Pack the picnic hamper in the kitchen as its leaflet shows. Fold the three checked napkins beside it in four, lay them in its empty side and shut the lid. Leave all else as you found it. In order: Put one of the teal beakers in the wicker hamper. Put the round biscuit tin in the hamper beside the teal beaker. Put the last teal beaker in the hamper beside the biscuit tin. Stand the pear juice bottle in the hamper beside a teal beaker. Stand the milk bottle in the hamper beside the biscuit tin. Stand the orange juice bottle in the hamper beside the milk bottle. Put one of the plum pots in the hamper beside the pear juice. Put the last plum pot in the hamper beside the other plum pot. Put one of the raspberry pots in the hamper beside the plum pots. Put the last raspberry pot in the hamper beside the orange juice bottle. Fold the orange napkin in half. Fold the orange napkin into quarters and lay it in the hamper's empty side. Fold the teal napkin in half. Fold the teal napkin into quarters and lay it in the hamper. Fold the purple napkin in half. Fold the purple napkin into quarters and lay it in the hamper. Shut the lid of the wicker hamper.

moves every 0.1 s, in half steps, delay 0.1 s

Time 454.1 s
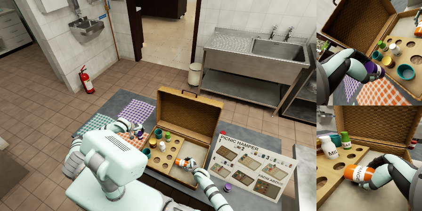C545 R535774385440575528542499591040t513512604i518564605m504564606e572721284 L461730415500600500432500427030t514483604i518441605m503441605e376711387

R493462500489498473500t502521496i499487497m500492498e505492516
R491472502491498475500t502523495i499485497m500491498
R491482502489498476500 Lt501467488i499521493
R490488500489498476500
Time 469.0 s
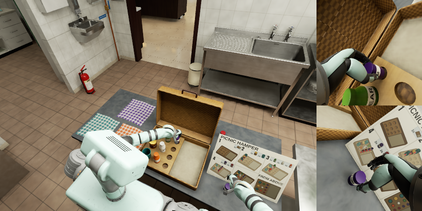C545 R598767347500600500516500599059t513503605i518575606m503575606e590675269 L526769432498600502431501428030t513482604i516441605m504440606e443712386

R497514500 L497498500
R496516501 L497502500
R494516499 L497504500
R497516500 L497504500
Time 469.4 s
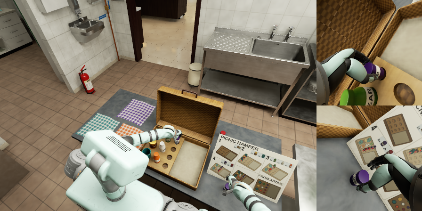C545 R598772347500600500516500599059t513503605i518575606m503575606e590678270 L527770432498600502431501428030t512482604i516441605m503440606e443711386

R497516500 L496504498
R496514498 L498506497
R499508498 L498506497
R497504500 L497506500
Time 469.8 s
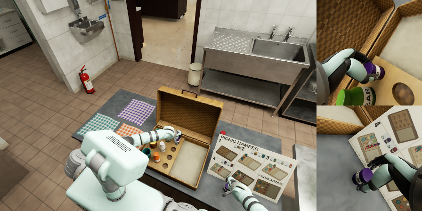C545 R598776347500600500516500599059t513503605i518575606m503575606e590681271 L527772432498600502431501428030t512482604i516441605m503440606e444712385

R496502498 L497506500
R496500498 L496506498
R497498500 L496506498
L497502500
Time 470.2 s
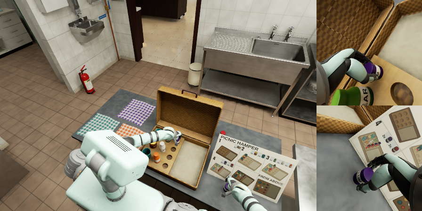C545 R598777347500600500516500599059t513503605i518575606m503575606e590683271 L526774432498600502431501428030t512482604i516441605m503440606e445712385

L497500500
hold
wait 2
Rt500505500i500496500m500494500 Lt501483496i501510498m500507498
Rt500510500i500490500m500489500 Lt501500500i500501500m500501500
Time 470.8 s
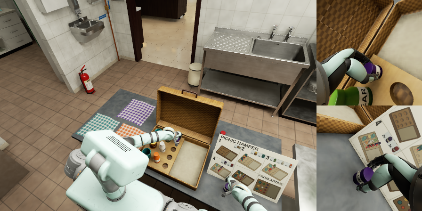C545 R598777347500600500516500599059t513503605i518575606m503575606e590683271 L526775432498600502431501428030t511482604i516441605m503440606e446712384

Rt500511500i500489500m500488500 Lt500501500i500499500m500499500
Rt500510500i500489500m500487500 Lt500501500i499498500m500498500
Rt500510500i500488500m500488500 Lt500501500i499498500m500498500
Rt500510500i500494500m500493500 Lt500502500i499497500m500497500
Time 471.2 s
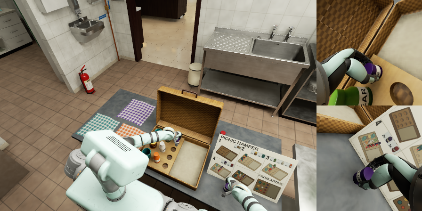C545 R598777347500600500516500599037t513514605i518564606m503563606e590683271 L526775432498600502431501428034t512485604i517439605m503438606e446712384

Rt500500499i500498500m500498499 Lt500507500i500492500m500493500
Rt501508498i500495498m501497498 Lt500508500i501489500m500491500
Rt501516496i499489497m501494497 Lt501506500i502492500m500494499
Rt501522495i499487496m501492497 Li501497500
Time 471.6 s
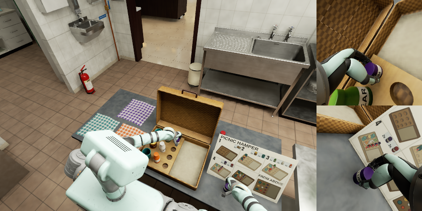C545 R598777347500600500516500599033t513514605i518560606m503559606e590683271 L526775432498600503431501428046t512491604i516432605m503431606e446712384

Lt501500500i501500500
Rt501522495i499486497m500491498
hold
Rm500492497
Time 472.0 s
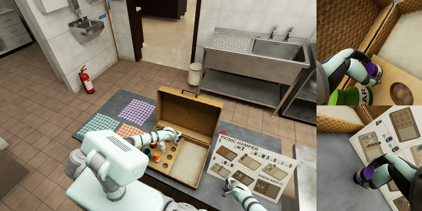C545 R598777347500600500516500599031t513516605i518559605m504558606e590683271 L527775432498600503431501428051t513493604i518429605m503429605e446712384

hold
hold
R496480498 L498480497
R496462498 L498462497
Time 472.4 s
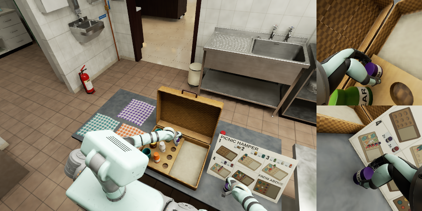C545 R598777347500600500516500599031t513515605i517559606m503558606e590683271 L526775432498600502431501428051t513493604i518429605m503429605e446712384

R494444499 L496446498
R497432500 L496434498e485486519
R496428498 L494428499
R493430500 L496428498
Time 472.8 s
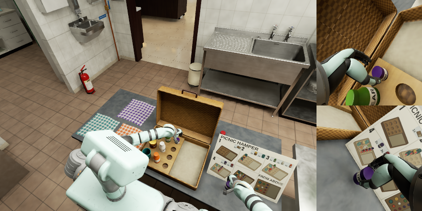C545 R598766347500600500516500599031t513515605i517559606m503558605e590674269 L526764432498600503431501428051t513493604i518429605m503429605e442711388

R485440507 L492434496
R475452517 L482440496
R462470529 L468450492
R452482537 L453464488
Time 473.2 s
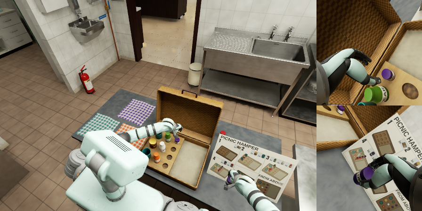C545 R595753349500600500516500599031t513515605i517559606m503558605e590666267 L525750432499600503431501428051t513493604i518429605m503429605e438709391

R445490540 L441474485
R443494544 L434478483497500500500e439514509
R443494544 L431480482e436512509
R443494544e503526540 L431482482
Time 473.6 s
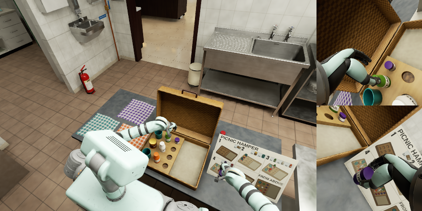C545 R584751358500600500516500599031t513515605i517559606m503558605e591670272 L513744428499600502431501428051t513493604i518429605m503429605e425712393

R443494544e501526544 L433482481
R444494543502500499500e498530544 L433482481497500500500
R444494543e497530548 L431482482
R443496544 L431484482
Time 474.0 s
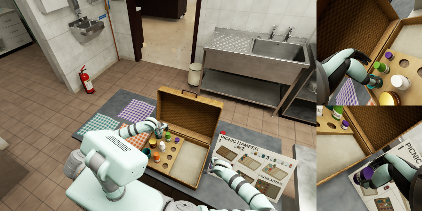C545 R574751367500600500516500599031t513515605i517559606m503558605e591677281 L500740425499600502431501428051t513493604i518429605m503429605e411715394

R443494544 L432482484
R443494544 L432480484
R443494544 L433482481497500500500
R444494543 L433482481
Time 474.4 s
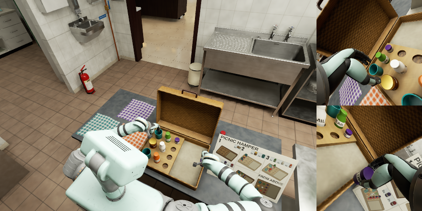C545 R560751378500600500516500599031t513515605i517559606m503558605e590683293 L484736421500600502431501428051t513493604i518429605m503429605e397715393

R444494543 L433482481
R444496543 L435482482
R446496544 L442484484497500500500
R444494543e471514560 L452488487
